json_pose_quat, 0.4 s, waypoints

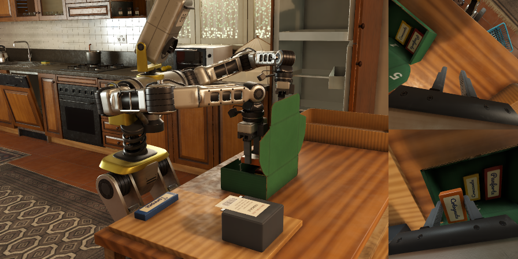R 499 -59 969, 0 0 -100, 1 100 0, 49. L 442 276 1038, 0 -17 -98, -42 89 -16, 31. Base. Camera 1086 -1204 1405, -56 79 -26, 82 57 -3
{"right": {"position": [0.499, -0.059, 0.969], "rotation": [0.001, 0.003, 1.000, 0.001], "gripper": 0.049}, "left": {"position": [0.442, 0.276, 1.038], "rotation": [0.018, 0.213, -0.973, 0.086], "gripper": 0.031}, "base": [0.000, 0.000, 0.000]}

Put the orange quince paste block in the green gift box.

{"right": {"position": [0.500, -0.059, 0.914], "rotation": [0.002, 0.003, 1.000, 0.001], "gripper": 0.046}, "left": {"position": [0.443, 0.276, 1.038], "rotation": [0.020, 0.213, -0.973, 0.085]}}
